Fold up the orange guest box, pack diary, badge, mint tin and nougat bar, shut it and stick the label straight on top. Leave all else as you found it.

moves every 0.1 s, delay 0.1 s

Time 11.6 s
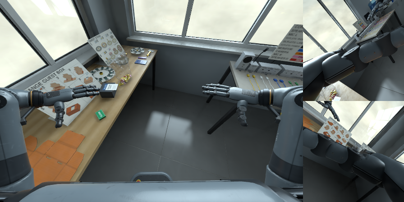C550 R579596317472594520423466554096t623501532i533643596m506655599r478644597e596612229 L419596317528594519423534445096t624498532i533357596m506347601r478356597e402611227 E499550

hold
hold
hold
hold
B496500501
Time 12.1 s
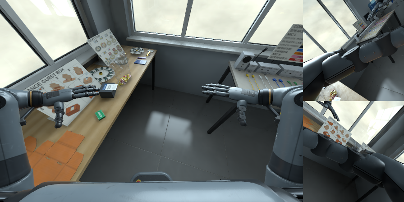C550 R579596318472594520423466554096t623501532i533643596m506655599r478644597e596612229 L419596317528594520423534445096t624498532i533357596m506347601r478356597e402611227 E499550

B486500506
B475500512
B471500514
B480500510
hold
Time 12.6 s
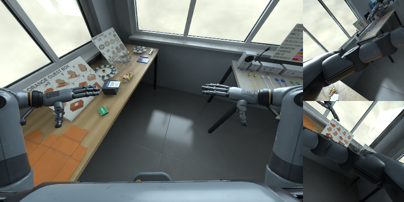C550 R579595318472594520423465554096t623501532i533643596m506655599r478644597e596612232 L419595317528594520423534446096t624498532i533357596m506347601r478356597e402611230 E499550

hold
hold
hold
hold
hold
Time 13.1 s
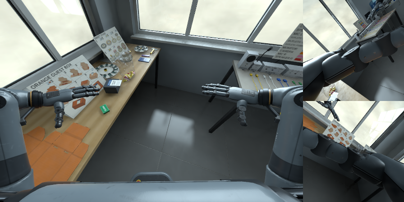C550 R579596317472594519423466554096t623501532i533643596m506655599r478644597e596611229 L419596316528594519423534445096t624498532i533357596m506347601r478356597e402611227 E499550

hold
hold
hold
hold
B500500502
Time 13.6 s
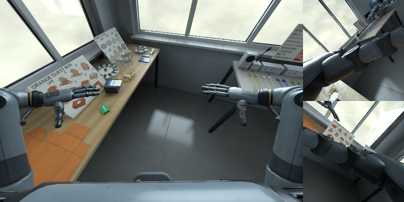C550 R579596318472594520423466554096t623501532i533643596m506655599r478644597e596612229 L419596317528594519423534445096t624498532i533357596m506347601r478356597e402611227 E499550

B500500508
B500500516
B500500526
L499500499 B500500534
R499499500 B500500541
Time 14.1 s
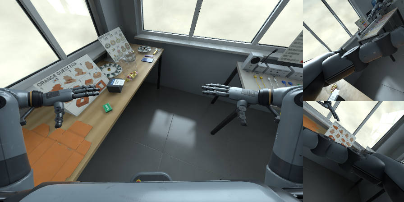C550 R579596317472594520423466554096t623501532i533643596m506655599r478644597e596612231 L419596317528594519423534445096t624498532i533357596m506347601r478356597e402611226 E499550

R499500500 L499500499 B500500548
B500500555
R499500500 B500500561
L499500500 B500500565
B500500570
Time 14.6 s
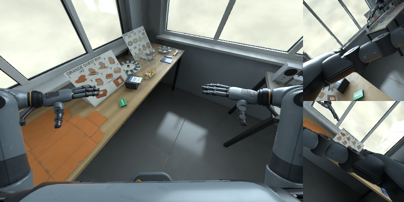C550 R579596318472594520423466554096t623501532i533643596m506655599r478644597e595612232 L419596316528594519423534445096t624498532i533357596m506347601r478356597e402611225 E499550

B500500575
R500500501 B500500579
B500500582
R499500500 L499500499 B500500582
B500500583
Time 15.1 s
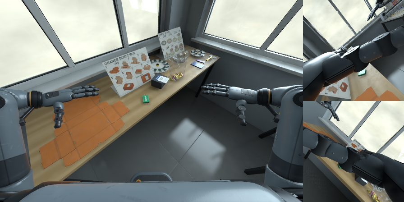C550 R579596318472594519423466554096t623501532i533643596m506655599r478644597e596612229 L418596316528594519423534445096t624498532i533357596m506347601r478356597e402611227 E499550

B500500583
B500500581
B500500579
B499500577
L501500500 B499500573
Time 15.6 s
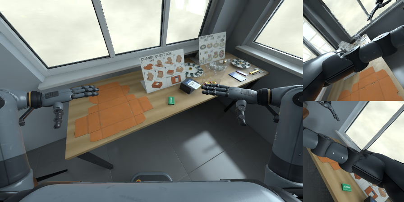C550 R579596318472594519423466554096t623501532i533643596m506655599r478644597e596612232 L418596316528594519423534445096t624498532i533357596m506347601r478356597e402611224 E499550

B500500568
B501500562
R501500500 B500500557
B500500550
B500500543
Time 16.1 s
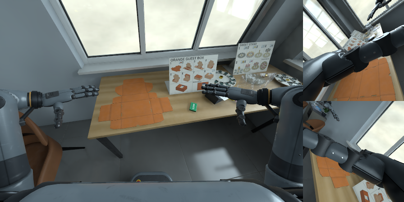C550 R579596318472594519423466554096t623501532i533643596m506655599r478644597e596612231 L418596316528594519423534445096t624498532i533357596m506347601r478356597e402611225 E499550

L501499500 B500500536
R501500500 B500500528
R501500500 B500500519
B500500510
R501500499 L501500500
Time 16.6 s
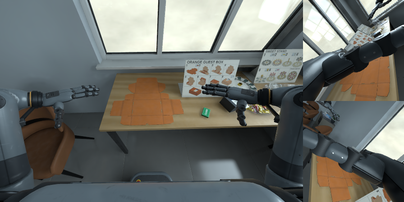C550 R579596318472594519423466554096t623501532i533643596m506655599r478644597e596612229 L419596316528594520423534445096t624498532i533357596m506347601r478356597e402611227 E499550

hold
hold
hold
hold
R496509506 L502509505
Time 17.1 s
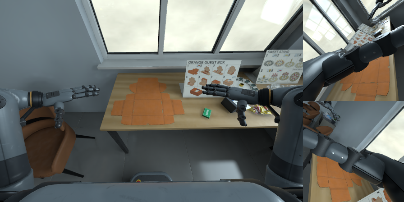C550 R579596318472594520423466554096t623501532i533643596m506655599r478644597e596612229 L419596316528594520423534445096t624498532i533357596m506347601r478356597e402611227 E499550

R492520512500499499500 L504521512500501501500
R487532520499498499500 L507533519499501501500
R484541525499498499500 L509540525499501501500
R483544527499498498500 L509544527499502502500
R482544527 L509544526
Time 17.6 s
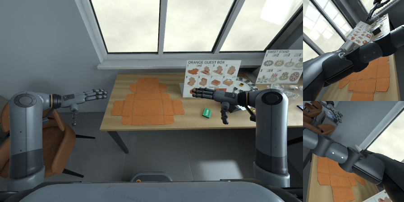C550 R571616330473595516420469552096t623501532i533643596m506655599r478644597e593614232 L423616328526595517421531447096t624498532i533357596m506347601r478356597e405613230 E499550

R482544527500499498500 L509544526500501502500
R482544527500498498500e487506516 L509544525500501502500
R482544527500498498500 L509544526500501502500
R481544527500498499500 L509544527500502502500
R482544527500498499500 L509544526
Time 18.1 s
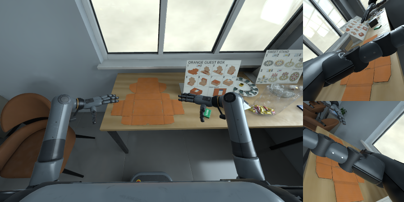C550 R562638343475596514418471549096t623501532i533643596m506655599r478644597e587616241 L427638341524596515419528449096t624498532i533357596m506347601r478356597e409615239 E499550

R482544527500498498500 L510544526500501501500e513503523
R482544527500499498500 L510545526499501502500
R483544526500499498500 L510544525500501502500
R483547519500499499500 L512546519500501501500
R485546511 L512544510
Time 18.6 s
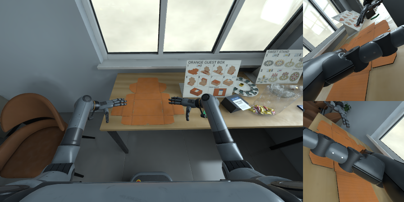C550 R552663356477597512416474547096t623501532i533643596m506655599r478644597e580616254 L433663354523597512417526450096t624498532i533357596m506347601r478356597e415615252 E499550

R491533504 L508532503501500501500
R497519500 L503519500
R500513499 L500513499
R500512500500500499500 L500512500
R500508501 L500510500m500503504r500501501
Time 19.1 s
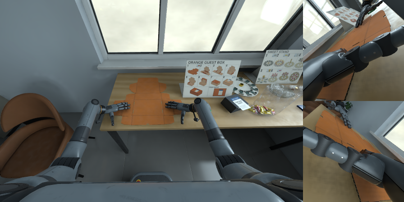C550 R549674358477596513416473547096t623501532i533644595m506656598r478645596e577616258 L435674356523596515417527451096t624498532i534356594m506344598r478354595e418615256 E499550

R500506500i500498503m500501498 L500507499i500503504m500506508r500503504
R500505496i499496505m500503496r500497504 L501506496i499505506m500506507r501505506
R500504491i499494507m500503495r501496506 L501506491i499507508m500508509r501507508
R500504482i499495506m500498502 L500506481i499508508m500511512r501508509
R501504472m500495506r501494507 L500507471
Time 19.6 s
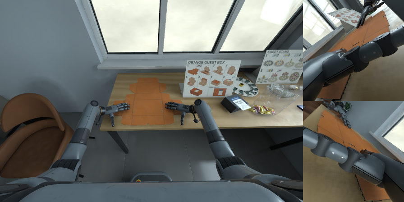C550 R549675353476596514416472547096t623501532i533644595m506657596r478645596e577617253 L435674351525596516418529450096t624498532i533358597m506347601r478357598e418616251 E499550

R501504464m500495507r501495505 L499508462i499507507m500511511r501507508
R501505459i500497503m500497504r500499500e500508460 L499509457i499505505m500511510r501506505
R501506455i500499501m500497504r500502497 L499509454i500503504m500509509r500502501
R501505454i500499500m500495506r500500499 L499509452i500502502m500508508r500498496
R501504455i500498502m500492509r500499501 L499509453i500500501m500507507r500497496e503500459
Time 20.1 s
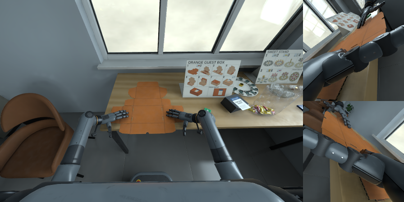C550 R549675333476596514416472547096t623501532i534645594m506656598r478646595e577621231 L435674332525595517419530450096t624498532i533358597m506347601r478357598e417619230 E499550

R501504457i500497503m500489511r500497503 L500508455i500500501r500497496e505499462
R501505462i499495506m500489512r500497505 L500507461i500500501r500498499
R501505468i499494507m500487513r500497505 L501506468i500500499m500511511r500500502
R501505477i499494508m500488512 L500506478i501496494
R501506485i499494507m500487512r500497503 L500506486i501496493m500510511
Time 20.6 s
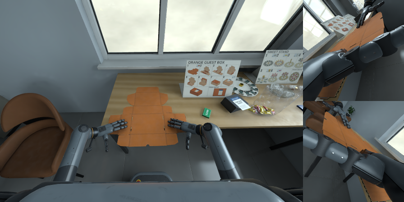C550 R550674316475596515417471547096t623501532i533642598m506652602r478643599e577619214 L436674314524596516418529450096t624498532i534354592m506345599r478354596e420618213 E499550

R501507491m500488511r500504495 L499506492i500500499r500497496
Ri500498502m500489510 Li500503504m500509510r499496494
Ri500501498m500491509r499504494 Li499504506m500511512r499496494
Ri500503495m500492508 Lm500513513
Ri501504494m500494507r500500499 Li499504505r500500499
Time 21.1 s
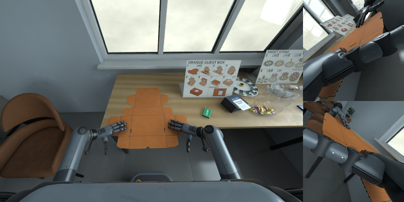C550 R550674314475596515417471548096t623501532i533643595m506653601r478645596e577619212 L435674313525596516418529450096t624498532i534355594m506345599r478351592e420618212 E499550

R501506500i500503496m500494507r500502497 L499505501i499506507m500513513r500501501
R500505503i500500501r500504495 L499505504497502503500i499508509r500501501
R499504505i500498503m500492509r499505494 L498506507i499508509m500511512
R499505506498500497500i500497504m500491510r499504494 L497507508m500510510r500497496
R499505506m500489511r500501499 L498507506m500508509r500497496
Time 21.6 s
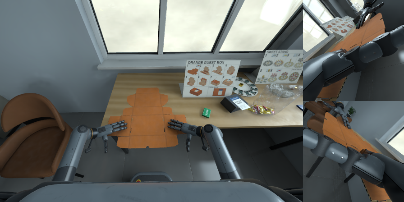C550 R549675316475596515417471547096t623501532i533644595m506654600r478648592e577619215 L435674316526595516417530452096t624498532i533358598m506347601r478355596e419618215 E499550

Ri500498502r500499501 Li499506506m500509509r500498497
Ri500497503m500490510r500499502 Li499505505m500508509r500500499
Ri500497504m500490510r500497503 Li500503503m500507508
Ri500497504m500490510r500497504 L499508502i500502502
R501506502 L499508504i500502501r500497496
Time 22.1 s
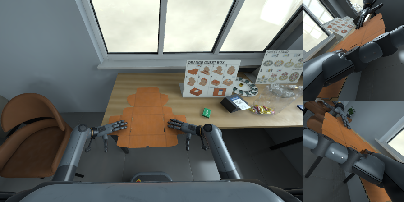C550 R549674317475595516417470546096t623501532i533643597m506653602r478645596e577619215 L435674316526595516417530453096t624498532i533358597m506346601r478355597e419618216 E499550

R501506504 L499507507i500502501m500507507r499495494
R502506506 L499507508496500504500i500502501m500505505
R502506506i500498502m500491509 L499506507i500502502m500504503r499496494
Ri500499501m500492509 Li500503505m500506506r500502502
Ri500500499m500492508 Li499504506m500508509r501504506
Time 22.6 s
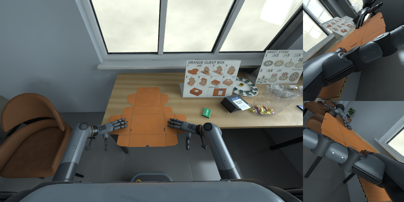C550 R549674318475595515416470546096t623501532i533643597m506653602r478644597e577619217 L435674318525596515417529453096t624498532i534356595m506345598r478352592e418619218 E499550

Ri500500499m500492508 Lm500509510
R501506502i500500499m500493507 Li499506507m500508509
R501504502 L499504502i499507507m500508509r500501500
R501493502i500500501r500500499 L499494501i499507508m500506508r500497495
R501482504496502497500i500499502m500492508e500500500 L502482501497500504500r500496494
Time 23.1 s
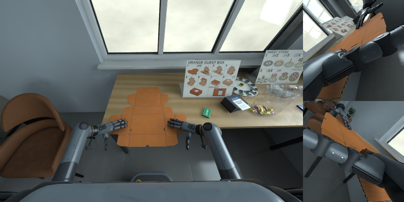C550 R549673318475596515416471546096t623501532i533643595m506651604r478644597e578619216 L435673318525596514417529453096t624498532i533360599m506348603r478355596e418618217 E499550

R504482512496502499500i500500501m500495504e501501511 L518476499495505510500i500503503m500504505r500500499
R506488521496502502500m500503497 L535474494492511516500i500497496m500499498r500503504
R508493525496502503500m500506494 L543477493492514518500i501495494m500495494
R509494526496502504500m500506494r500500501 L543482494493515518500r500502503e497502522
R509493526496502504500 L540487493494515517500i500497497
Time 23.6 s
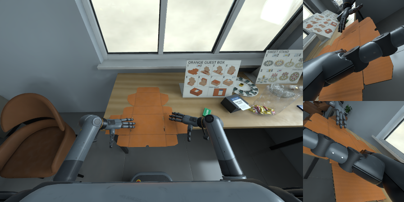C550 R552666328473596508419472552096t623501532i533643596m506651603r478645596e579620227 L452661314499600501405500469096t624498532i533359598m506349605r478355596e415618222 E499550

R508493526497502503500m500502498 L536493492496513516500m500495493
R507493525497503503500 L522504492502508511500
R507494525497503504500 L509514493508503504500
R507497525497502504500 L502515493516501500500m500496495
R507501525497502504500 L500512494522500500500m500495493
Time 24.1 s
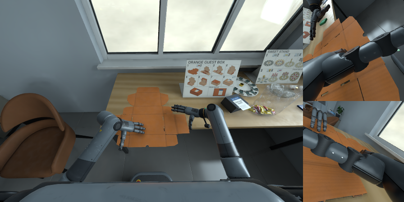C550 R557663343465594503424470557096t623501532i533643596m506653601r478644597e582618242 L462663311483597516403487479096t624498532i533357596m506345599r478356597e415618221 E499550

R507505526497502504500 L500512496525500501500m500495493
R508508526497502504500 L501511497525501502500m500496493e507491457
R508509526497502504500 L500510498522501502500i500502502m500496494e509492464
R507509525497502504500 L500507499518500501500m500501501
R505507520497502504500 L499506500512500501500i500502502m500502503
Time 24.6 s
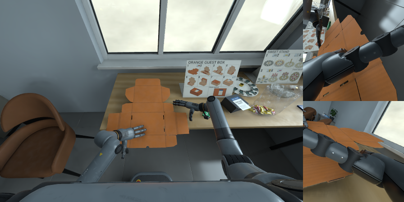C550 R560667357457590498428468562096t623501532i533643596m506653601r478644597e581613261 L462667311483584552403496475096t624498532i533357596m506342594r478356597e417613201 E499550

R504505514 L499504500507500502500i500502502m500505506
R502503507 Lm500505506
R501501502500501500500 Li500503503
R500500500 L498502500m500504505
R499500500500500500500 Li500502502m500505506
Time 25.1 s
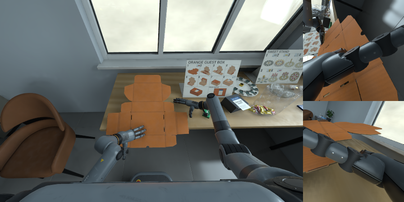C550 R561668360456590498429467563096t623501532i533643596m506653601r478644597e581610266 L462667311483582555403496475096t624498532i533358597m506346600r478356597e418612199 E499550

R497500502 Li500501502m500506508
R491502506 Li500502503m500507508
R483503510
R472504516 Li500501501m500502502
R463504520 Li500499499m500499498
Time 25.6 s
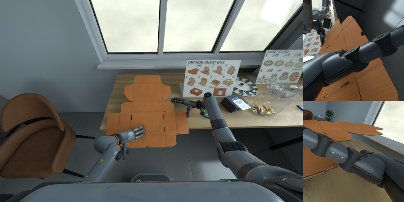C550 R554669364456590497429467563096t623501532i533643596m506653601r478644597e577609270 L462667311483581556403497476096t624498532i533359599m506348603r478356597e417612199 E499550

R459504519 Li500497497m500497495
R458503516 Li500497496m500497494
R469502511502501499500 L498501500495499501500m500499498
R481502507504501499500 L499498500489500501500i501496494m500502502
R492502503 L500495502482500501500m500502504
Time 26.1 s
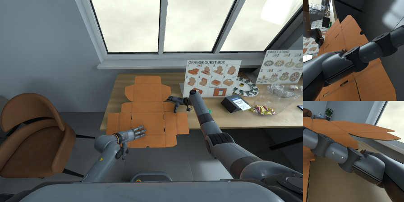C550 R536671372457590500429467562096t623501532i533643596m506653601r478644597e569608276 L462667311483585549403495476096t624498532i534356595m506345597r478356597e417613202 E499550

Rt501501500 L500493503477499500500m500502504
Rt501500500 L499489505474498496500i501496494m500505507e497511542
L500486508473496492500i500500499m500505507e501510544
Ri500501498 L502488513478494487500i500502503m500506507e506508537
Ri500502496 L505492517484491483500i499505507m500501500
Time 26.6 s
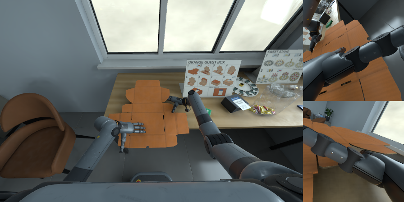C550 R535671371457590501429466562096t625507535i533643596m506653601r478644597e568608275 L463661313496600505404498473096t624498532i534353591m506351606r478356597e416618222 E499550

R499499500t499494497i500503496 L508500523493488479500i499505506m500498497
Ri500501498 L510509526501485477500
Ri500499501 L511522520504483478500m500497497
Ri499496505 L510532512504485483500
Ri499496506 L506532505503491490500
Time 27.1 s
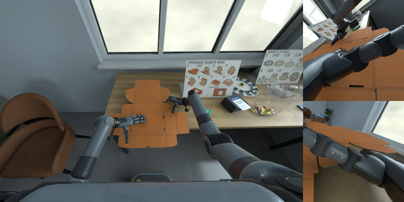C550 R535671372457590500429466562096t624503533i533643596m506653601r478644597e568608276 L470671324531595509419531450096t624498532i533358596m506346601r478355596e426622223 E499550

Ri499496506 L501526501502496497500r500501502
Ri499496505 L499521500m500503503r500503504
R500499501i500499501 L500517499i500501502m500505506r501506507
Ri500504495 L500512499498500502500i500503505m500507508r501506507
Ri501506493 Li499504506m500511511r501507509
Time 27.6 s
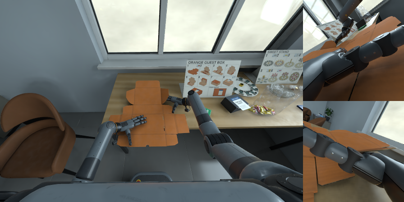C550 R535671372457590500429466562096t624503533i533639600m506653601r478644597e568608276 L470676325535593513421537450096t624498532i534356595m506344598r478352593e428622223 E499550

Ri501505493 Li499506508m500513514r501510511
Ri501505493 Li499505506r501510512
R499499501501501500500i501504494 Li500501500m500510511r501507508
R496499503502502498500i501505493 L498512497i500496495m500511512r501507507
R493497506503502495500i500503496 L498513497i501496494m500512512r500500501
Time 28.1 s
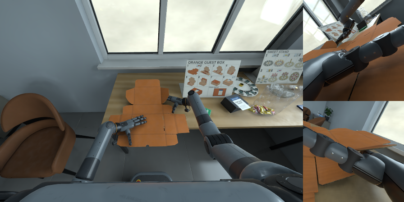C550 R535671372458591502430466563096t624503533i534644594m506653601r478644597e568609275 L470676325536592515422538451096t624498532i533357596m506346600r478354596e428622223 E499550

R495487509505498493500i500501499 Li500497495r499495494
R499477511507493491500i499496506 L498512497i500500499m500511511
R503467510507488490500 Lr499496494
R505460507506485489500i499496506 Li501496494r500496493
R503456499506483492500i500496505 Lm500513514r500497495
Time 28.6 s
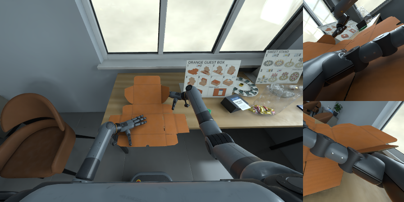C550 R536655377474596508415473545096t624503533i533641599m506653601r478644597e571607277 L470677325536592514422538450096t624498532i534353592m506343596r477349588e428622223 E499550

R500454490505483495500i500499502 Li501496494m500512514r500502503
R498457478503485498500i500503496 Li500498497m500512513r500503505
R498459467501486500500 Li500502503m500512514r500504506
R499467455499488500500 Li499504506r501504506
R501476447499490500500i501505494 Lm500512514r501505507
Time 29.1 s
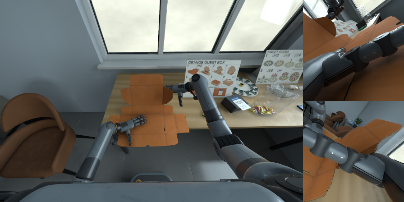C550 R535635362475597507406474522096t624503533i533640601m506653601r478644597e579609271 L470677325536593513422537450096t624498532i534353591m506342596r477350590e428622223 E499550

R501490443499493502500 L499508498r501506507
R501503444499496504500i501505494e505520452 Li500501501m500512514r501506508
R500514448499498504500i501504494 Li500500499m500512514r501507509
R500520455499499503500i501504494 Li500499498m500512514r501511513
R500522462i501504494 Li500502501m500512513
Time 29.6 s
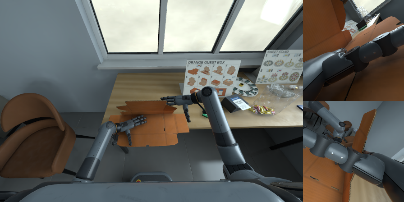C550 R535636334470595506406469515096t624503533i534644595m506653601r478644597e582618246 L470677325536592514422538450096t624498532i534354592m506344597r478352592e428622223 E499550

R501520470i501504494 Li500503504m500509510r501512513
R500515479i501504494 Lm500507508r501512513
R500510487i501504494 Lm500508509
R499506494i501504494 Li500503504m500510511r501512513
Ri500503495 Li499504505
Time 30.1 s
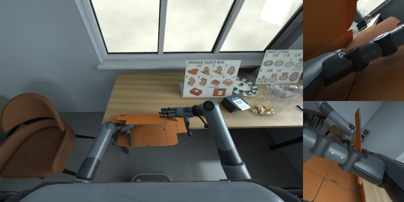C550 R535643323469595505406469515096t624503533i534649587m506653601r478644597e582619234 L470676325536592514422538451096t624498532i533356595m506345599r478353594e428622223 E499550

R500501501i500500499 Li499505507m500511512
Ri500498504 Li499506507
Ri499496506 Li499506507r501512512
Ri499495507 Li500503504
Ri499492510 Li500501500r501512512
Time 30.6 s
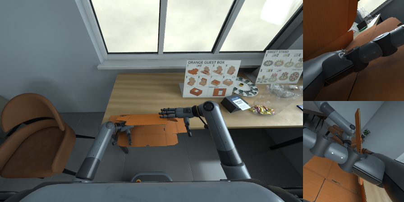C550 R535643323469595505406469515096t624503533i534647591m506653601r478644597e582619234 L471676325536592515422539451096t624498532i533358597m506346601r478354595e428622223 E499550

Ri499490512 Li501496495m500508509r501512512
Ri499489511 Li501496494m500508508
Ri499491508 Li501496494m500506507
Ri500497502 Li501496494m500505506
Ri501505495 Li500498496m500506506
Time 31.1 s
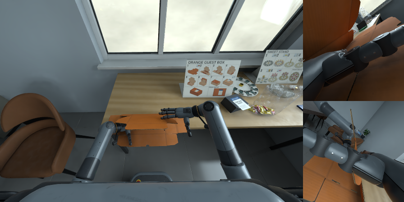C550 R535643323469595505406469515096t624503533i532636603m506653601r478644597e582619234 L470676325536592515422538451096t624498532i534354593m506345599r478353594e428622223 E499550

R500502502i501510489 Li500499499m500504505r501512513
Ri501511487 Lm500504504r501512513
Ri501510487 Lm500506507r501512513
Ri501505494 Lr501512513
Ri500499502 Li500501501m500510510
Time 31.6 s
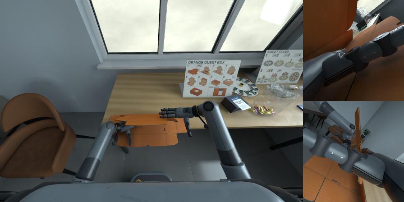C550 R535643323469595505406469515096t624503533i534650587m506653601r478644597e582619234 L470677325535592514422538451096t624498532i534354593m506344597r478352593e428622223 E499550

Ri499491512 Lm500512513
R502497512i499490513 L498509497494501505500i500502502m500513513
R507490531500499499500i499489513 L498506496492500508500i500503504m500511512
R512490550500497497500i499489511e502490553 L497502496490500513500i500503503r501512513e501500503
R515497564499496496500i499494506e500483566 L495497495487500518500i500502502m500510511e500500506
